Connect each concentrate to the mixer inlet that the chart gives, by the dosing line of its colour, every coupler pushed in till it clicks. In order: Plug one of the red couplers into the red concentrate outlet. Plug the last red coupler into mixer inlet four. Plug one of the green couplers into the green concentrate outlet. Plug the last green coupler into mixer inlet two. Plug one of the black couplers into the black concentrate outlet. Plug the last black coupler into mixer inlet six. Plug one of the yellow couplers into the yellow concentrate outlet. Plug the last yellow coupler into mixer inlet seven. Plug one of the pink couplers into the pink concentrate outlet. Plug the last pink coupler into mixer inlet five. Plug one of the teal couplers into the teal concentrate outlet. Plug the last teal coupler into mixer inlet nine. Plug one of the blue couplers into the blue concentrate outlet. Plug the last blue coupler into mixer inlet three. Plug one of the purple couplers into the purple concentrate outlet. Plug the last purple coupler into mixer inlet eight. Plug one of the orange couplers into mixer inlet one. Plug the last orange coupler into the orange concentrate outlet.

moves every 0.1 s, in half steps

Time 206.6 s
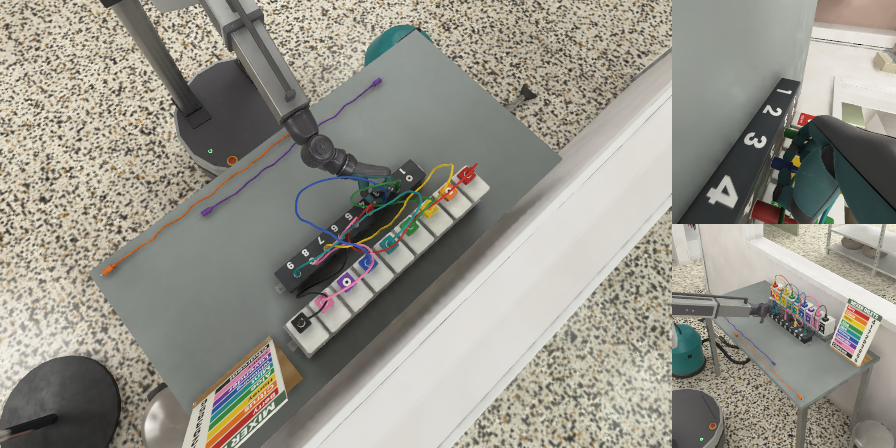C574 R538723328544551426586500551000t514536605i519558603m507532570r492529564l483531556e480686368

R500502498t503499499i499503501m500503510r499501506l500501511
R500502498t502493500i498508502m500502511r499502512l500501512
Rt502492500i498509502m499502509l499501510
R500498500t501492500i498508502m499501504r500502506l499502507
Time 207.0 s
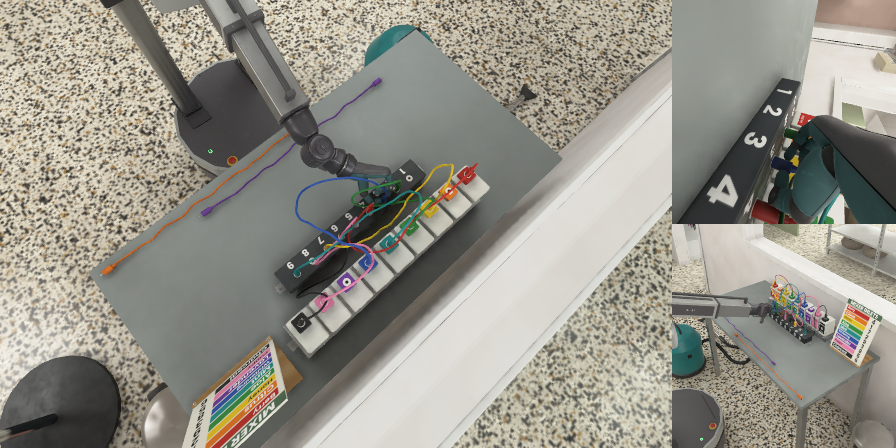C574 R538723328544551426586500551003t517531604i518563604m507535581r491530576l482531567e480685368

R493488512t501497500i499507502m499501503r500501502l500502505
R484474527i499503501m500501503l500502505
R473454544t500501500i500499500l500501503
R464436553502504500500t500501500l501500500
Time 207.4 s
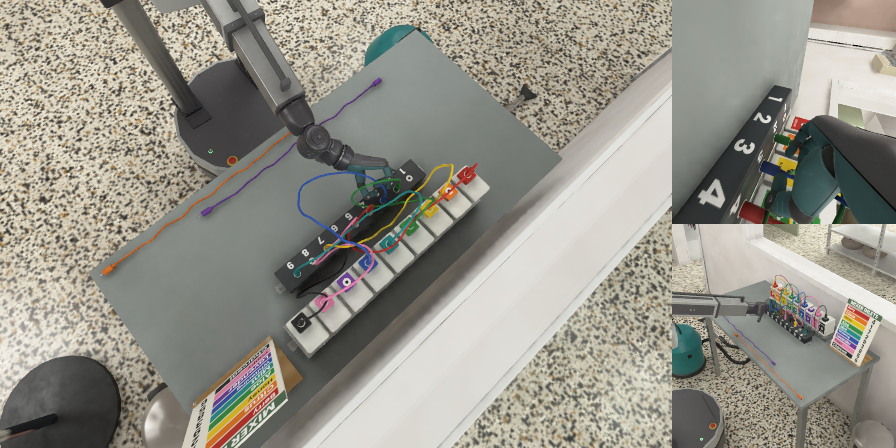C574 R536719332544551426586500551010t518528604i517569606m506536584r491532579l481533572e477680374

R450424550504510502500m500500502
R433420535506516504500
R409444511512524507500i500499500
R390472490515532509500m500500501
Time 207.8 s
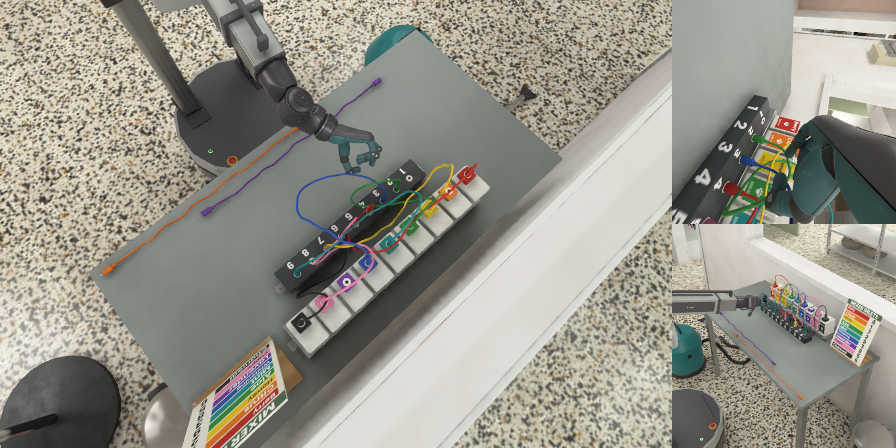C574 R521703341534555424591501541008t518529604i518567605m506536586r491532579l482533571e466666386

R379492477517540509500
R376500471517544509500
R376504467515548509500
R380506463516550507500
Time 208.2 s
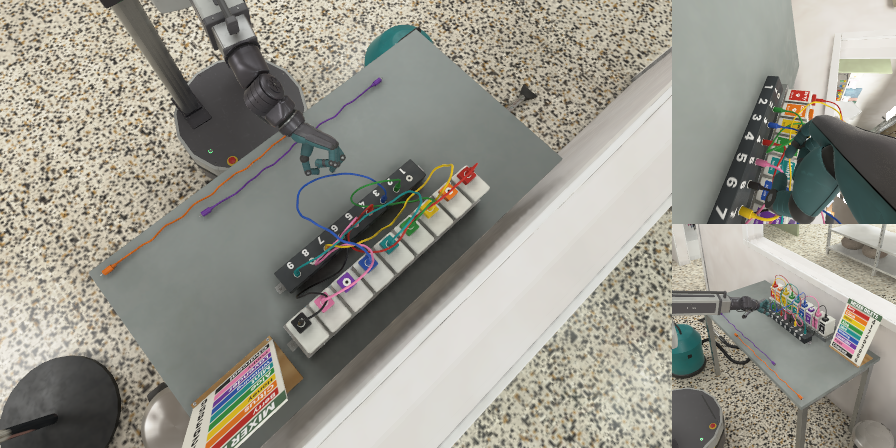C574 R498702337512565425598502517008t518529604i518567605m506536587r491532579l482533571e452660389

R381508461514552505500
R381510459510554503500
R379512459506554500500
R379514459504552498500
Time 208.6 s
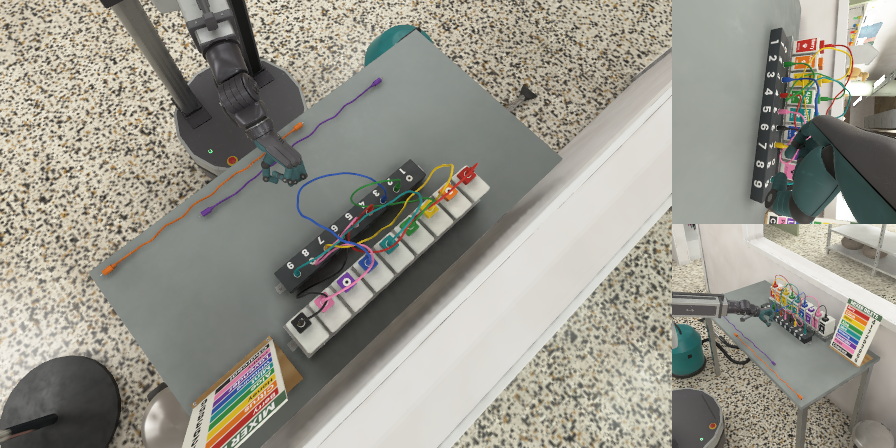C574 R469704329481571433597504477008t518529604i518567605m506536587r491532579l482533571e442659389

R379516461502550498500
R376518463500550496500
R374522467498548496500
R376524471498546496500
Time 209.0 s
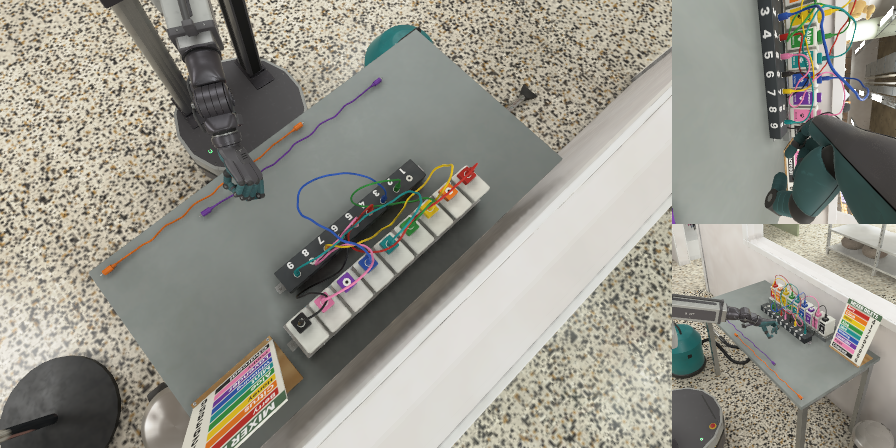C574 R446707324464573442586501449008t518529604i518567605m506536587r491532579l482533571e430662387

R378532475498542496500
R383544479500538496500
R408562491504530496500
R436578503506522498500
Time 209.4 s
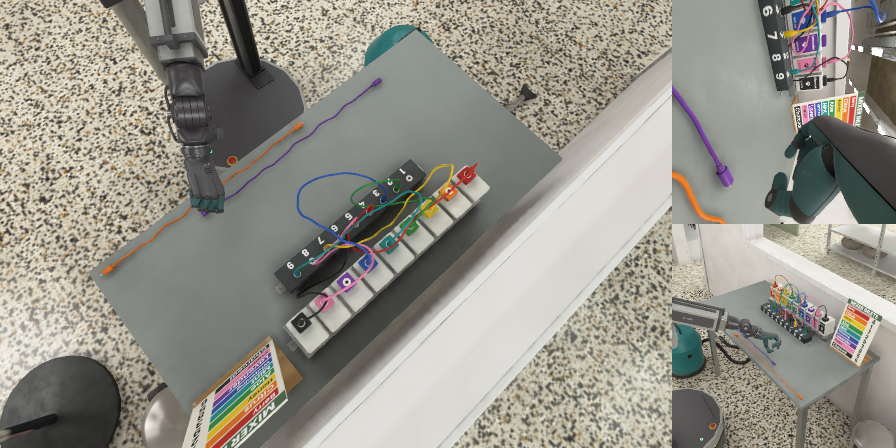C574 R419716320452575455567497425008t518529604i518567605m506536587r491532579l482533571e419669385

R469574508506512500500
R487562507506506502500
R498534504
hold
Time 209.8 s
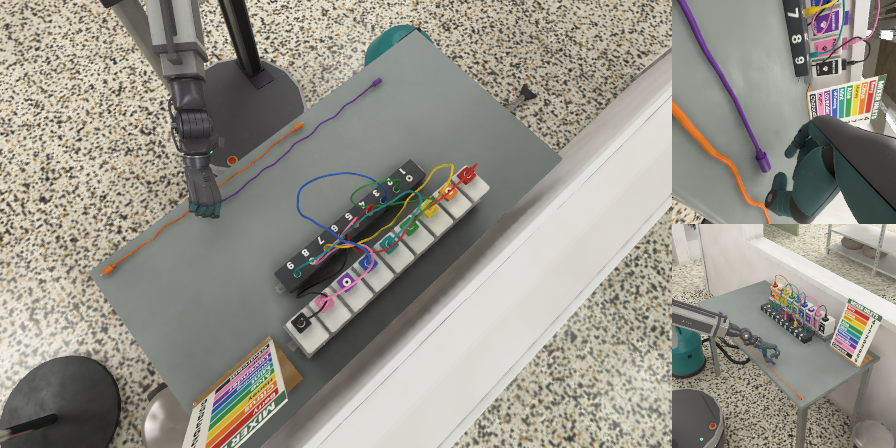C574 R415728322450576460562500422008t518529604i518567605m506536587r491532579l482533571e418678385

hold
R502502498
hold
hold
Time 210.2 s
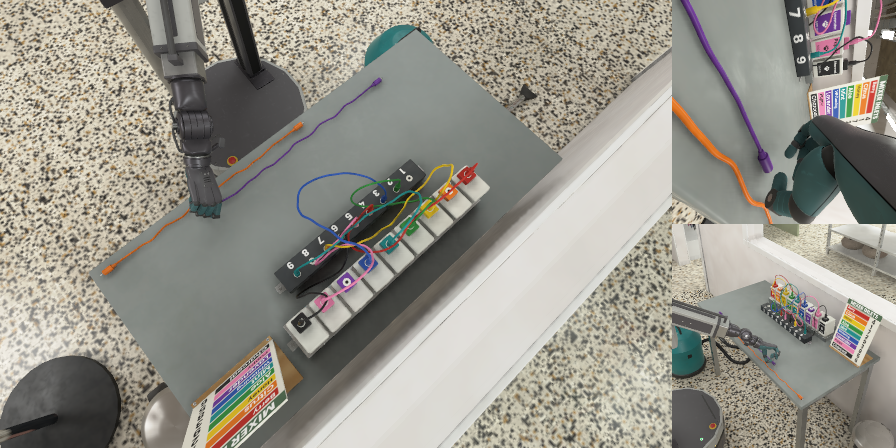C574 R415729322449576460562500422008t518529604i518567605m506536587r491532579l482533571e418678384

R504508502
R508516505500498498500
R506522502
R502522500
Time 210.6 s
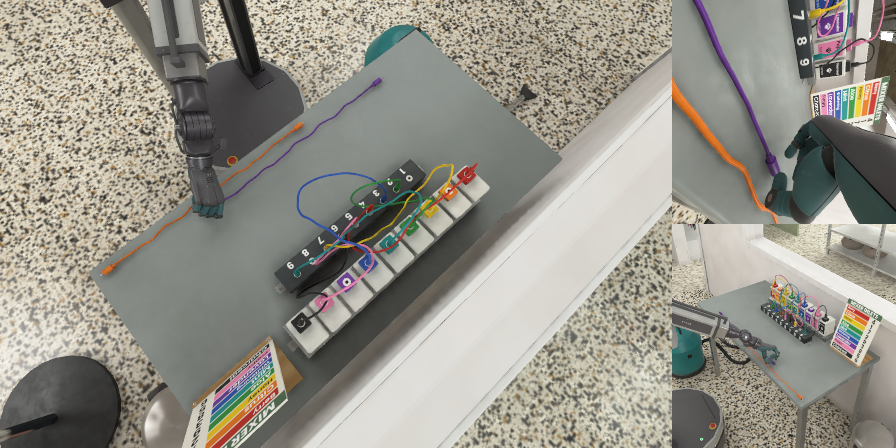C574 R416732323450577460563500422008t518529604i518567605m506536587r491532579l482533571e418680385

R500522498
R500518498
R500516498
R502512500
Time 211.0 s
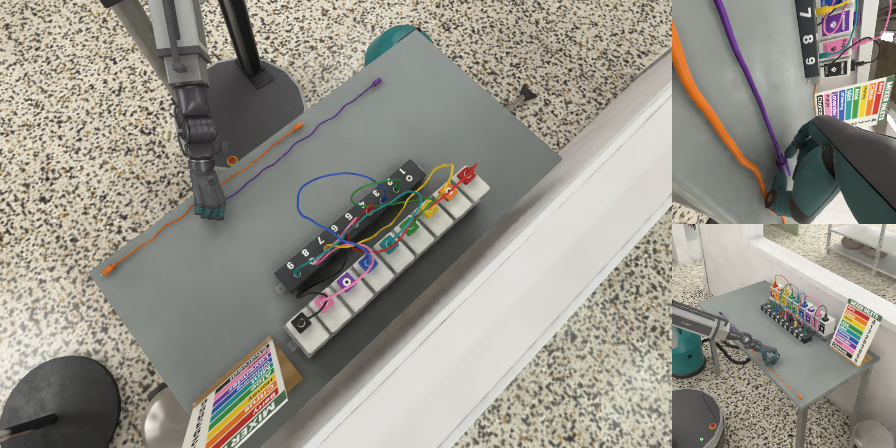C574 R416736323450577460563500422008t518529604i518567605m506536587r491532579l482533571e418683385

R502508500
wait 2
Rt501503499i501496499
R500504498t501505500i501495499
hold
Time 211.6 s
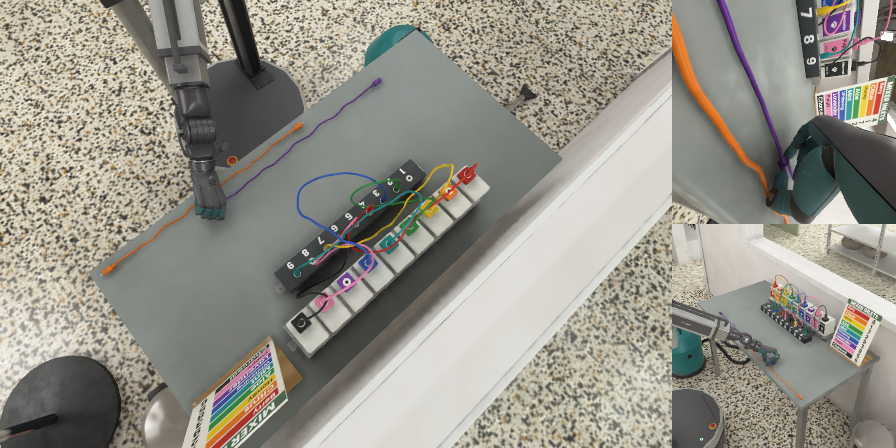C574 R416736323451577460563500422004t517531604i518564605m506536587r491532579l482533571e418684385

Ri501495499
Ri501495499
Rt500502499
Rt501503499i499500500
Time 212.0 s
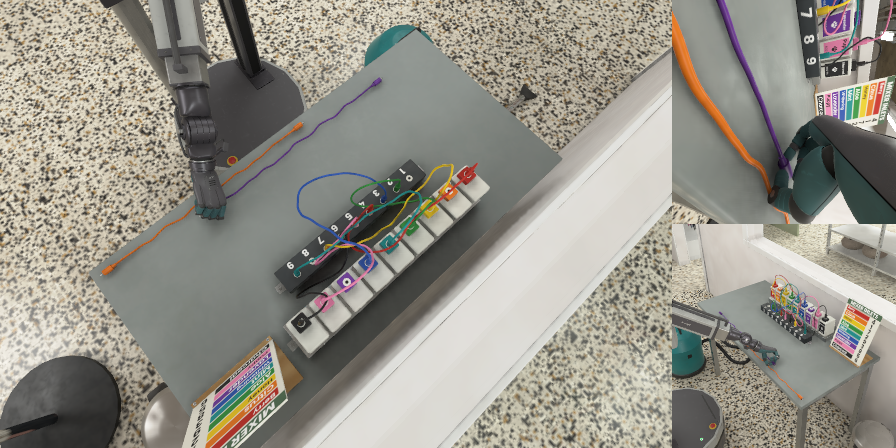C574 R416736323451577460563500422000t517533604i519560604m506536587r491532579l482533571e418684385

Rt501505497i501495497m500500499r500499498l501500498
Rt502511494i502489494m500498496r500499496l501499496
Rt502515491i503484490l502499496
Rt502515492i503485491m500498496r500499496l502499496
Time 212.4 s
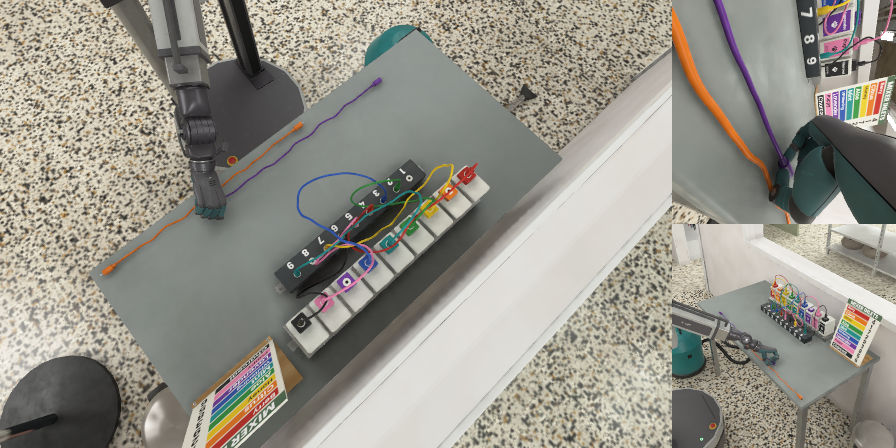C574 R416736323451577460563500422000t517534604i520558603m506534583r491531576l482532567e418684385

Rt503516491m500498496r500499496l502499496
Rm500498496r500499496l501499496
Ri503485491m500499496r500499496l501499496
Rt503516490m500499496r500499496l501500496
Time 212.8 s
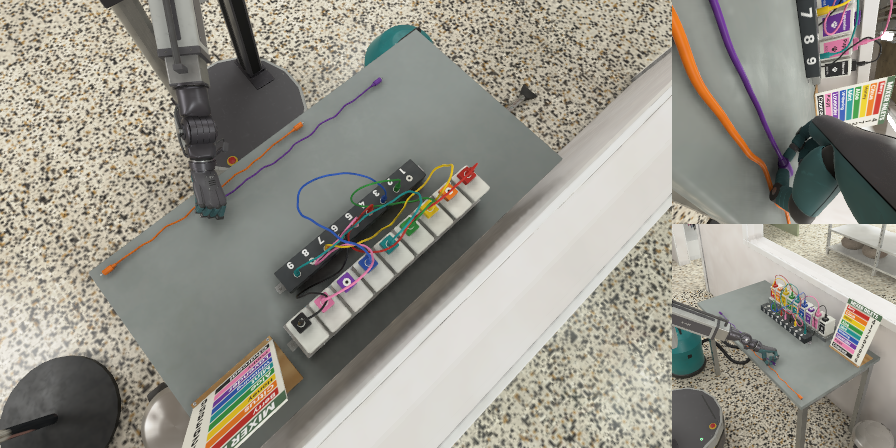C574 R416736323451577460563500422000t517535604i519558603m506533579r492530571l483530562e418684385

Rm500499496r500499496l501500496
Rm500499496r500499496
Rm500499496r500499496l500500498
Rm500500496r500500496l500500498
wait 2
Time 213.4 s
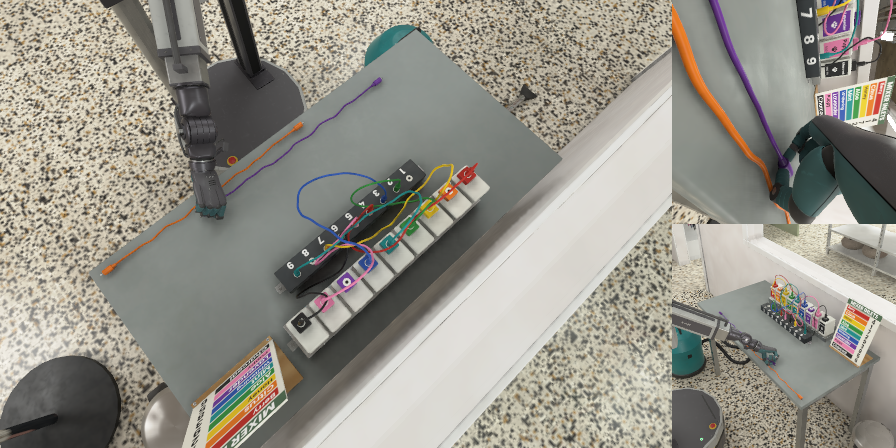C574 R416736323451577460563500422000t517535605i519558603m507532572r492529566l483530557e418684385

R500476496498502500500m500501498r500500497
R505446490496502498500
R513414481491508487500t502515491i503486491m500500498l500501500
R524392474486514475500t501510494i502490495r500500497
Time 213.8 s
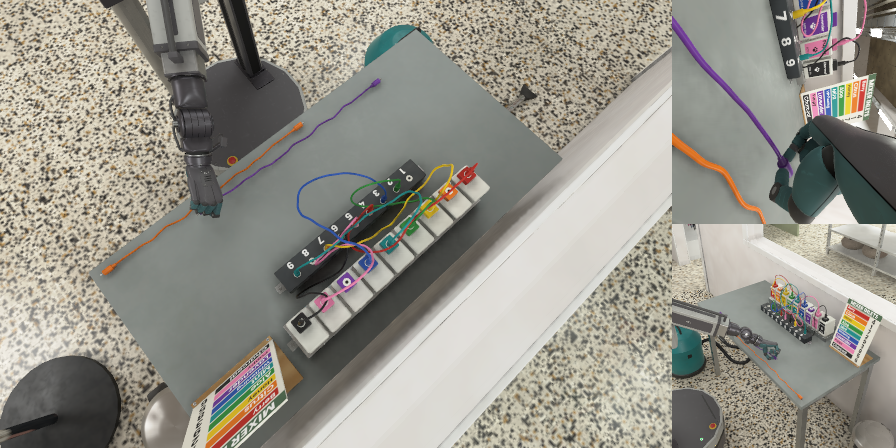C574 R418723320454578458559492420000t517535605i519558604m507532570r492528564l483531556e419676385

R534380468482520467500t501508495i501492496
R541376467481522458500t502510493i502490494r500500498
R547374467480524450500t502512492i503488492l501500501
R551374468482526445500t502513491i503487491
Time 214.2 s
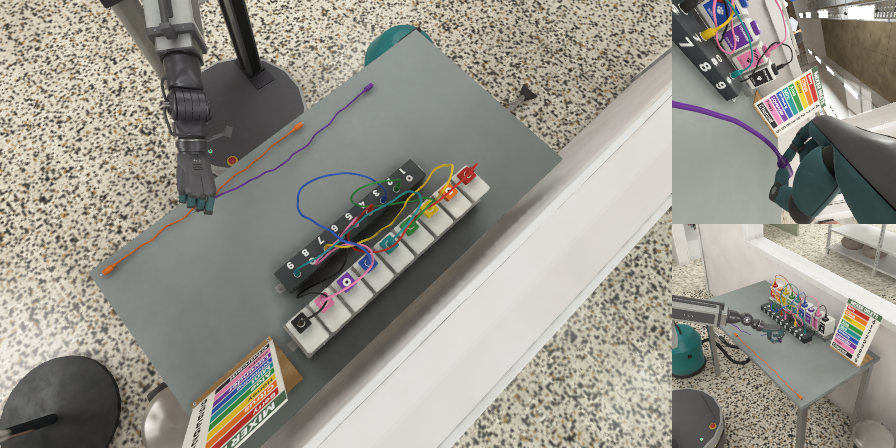C574 R427698314472584454539466414000t517535605i519558604m507532570r492528563l483531556e422660384

R561386466484526441500t502515490i503485490
R573398463487524437500t502516489i503484489
R583416460491522435500
R593432457495520435500
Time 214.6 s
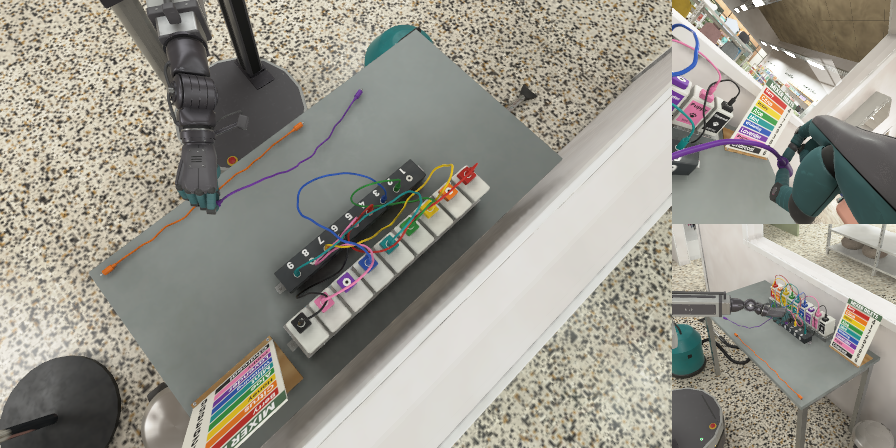C574 R443678306502587450505450414000t517535605i520558604m507532570r492528563l483531556e430647380

R600450453499518436500
R604464452503518434500
R610474446505516434500
R617484443509516436500
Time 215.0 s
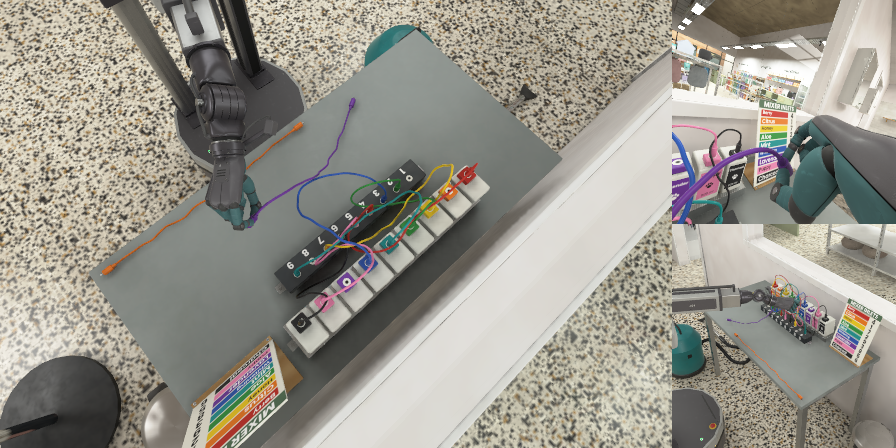C574 R466670296535579450471458414000t516535605i520558604m507532570r492528563l483531556e443643370

R619494441511518439500
R617502439512516443500
R619518437514516447500
R609538440515514455500
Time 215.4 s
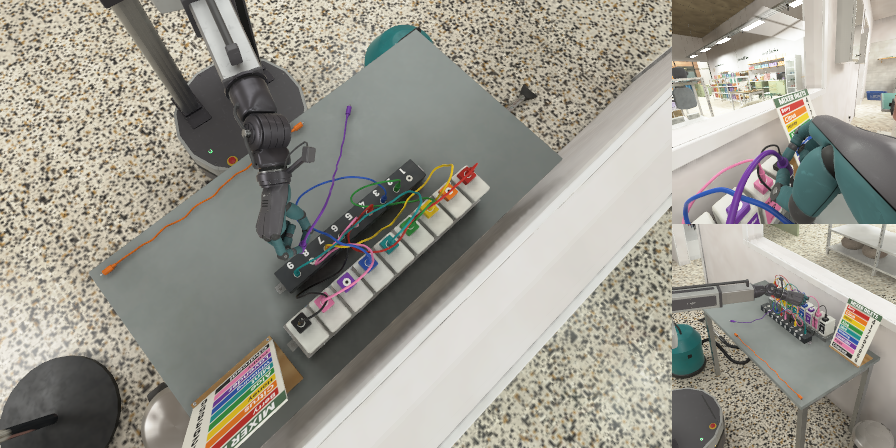C574 R492672283557565451449482416000t516535605i520558604m507532570r492528563l483531556e462644356

R586566452517514465500
R557588464518512475500
R534584478513508485500
R517564487509504493500
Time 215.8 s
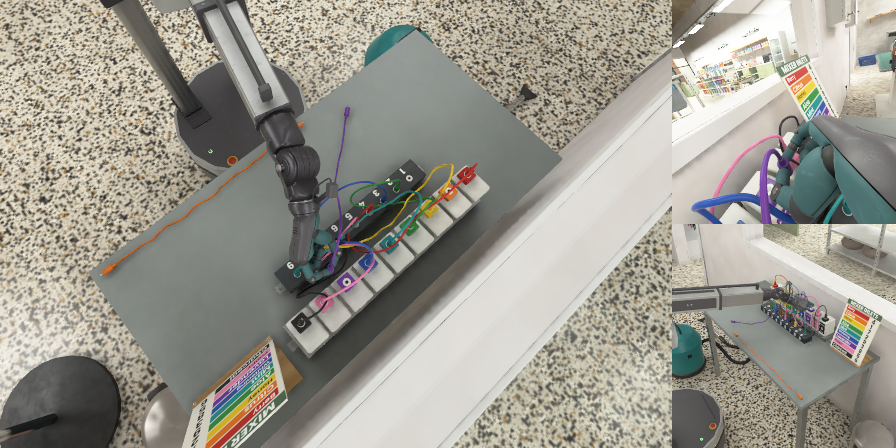C574 R503688276564560452441499419000t516536605i520558604m507532570r492528563l483531556e474656346

R506536494504502498500
Rt502512493i501488493
Rt502508496i500492496l501500500
R498500500
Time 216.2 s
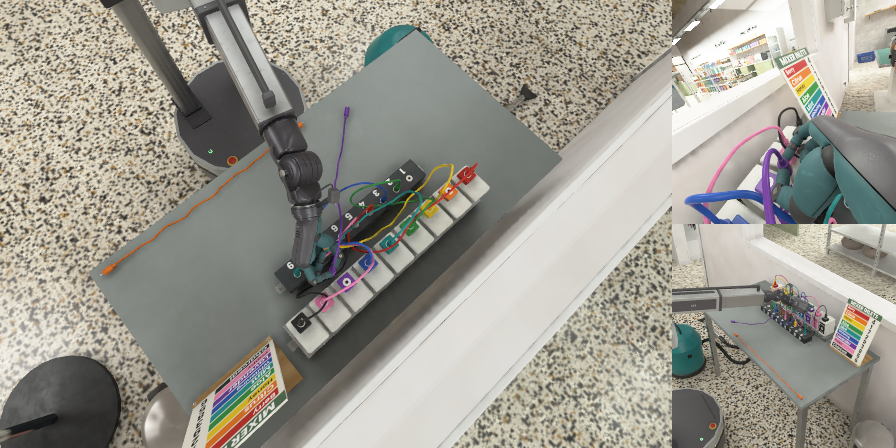C574 R503690276564560453441500420000t516535605i519559604m507532570r492528563l483531556e475659345

hold
Rt502508495i502491495l500500501
hold
hold
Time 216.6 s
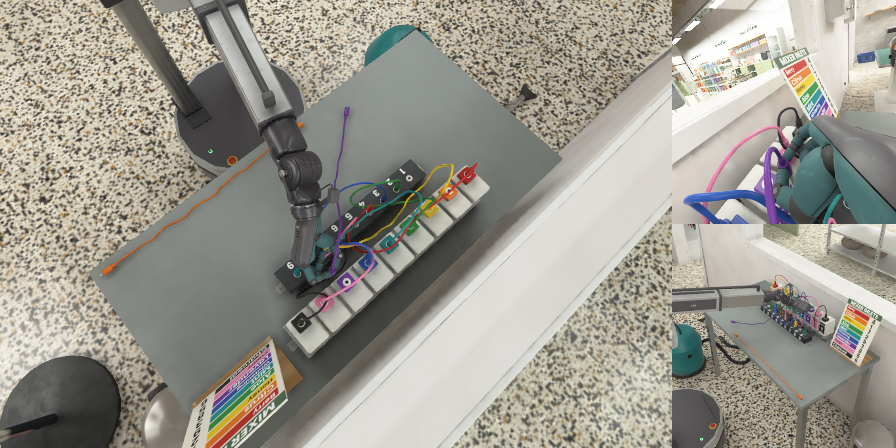C574 R503690276564561453441500420000t516535605i519559604m507532570r492528563l483531556e475659345

hold
R519504487508500497500
R538506477514500495500
R542508475514500495500
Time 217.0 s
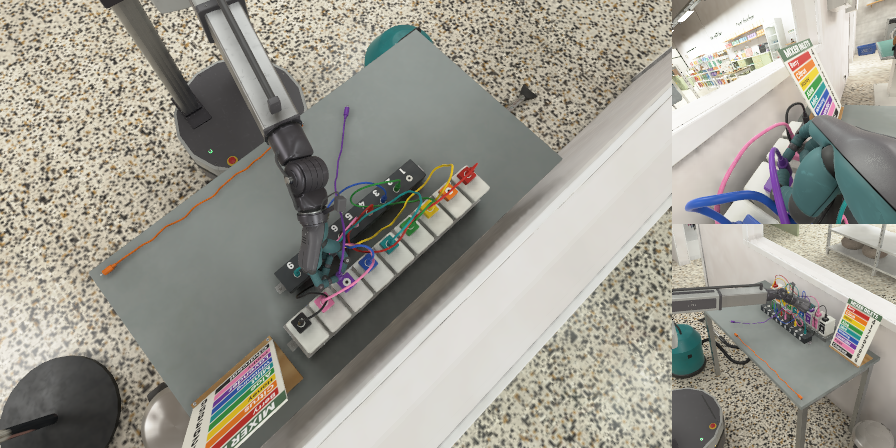C574 R508691273566562457441507420000t516535605i519559604m507532570r492528563l483531556e478658341

R533510482510500495500t502510494i501490494l501500501
R519506489506500496500t502508495i501491495
hold
hold
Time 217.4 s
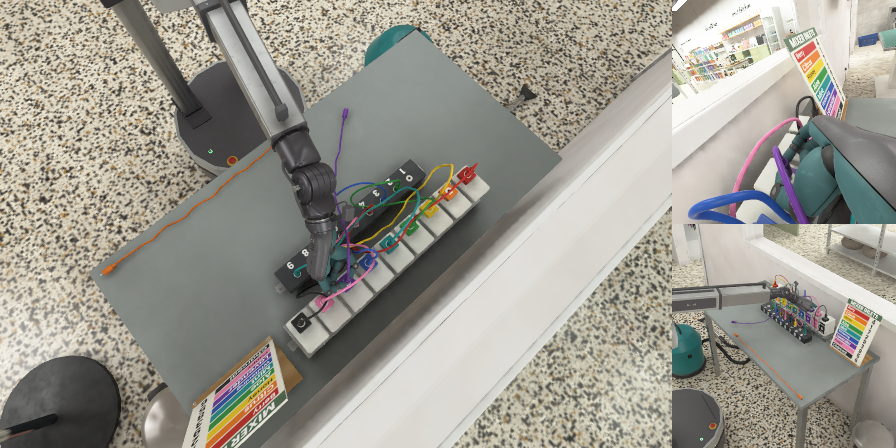C574 R512693271567562459441511420000t517535605i519559604m507532570r492528563l483531556e482658337

R500500500
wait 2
R500504500
R500508500
R500512498
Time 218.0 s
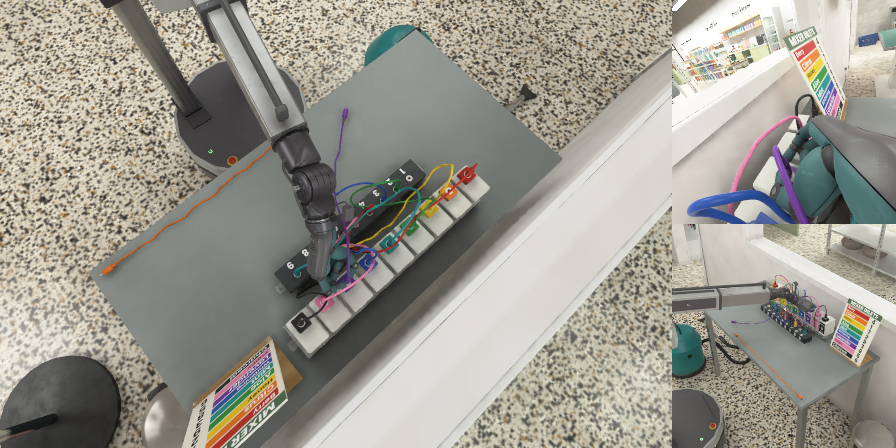C574 R512694271567562459441511420000t517535605i519559604m507532570r492528563l483531556e482659337

R500512498
R500512498
R500512498t501509494i502490494
Rt501511494i502489494
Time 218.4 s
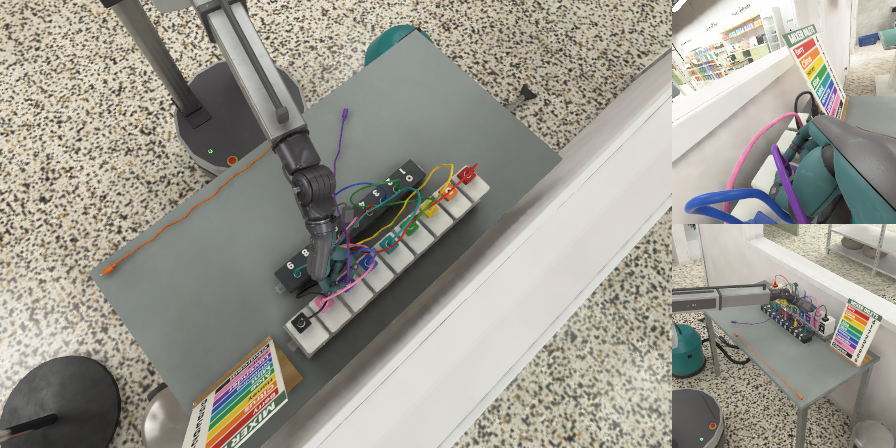C574 R512695271567562459441511420000t518535605i519558604m507532570r492528563l483531556e482660337

Rt501513493i502488493
Rt501514492i503487492
Rt502516490i503485490
Rt502517489i500484489
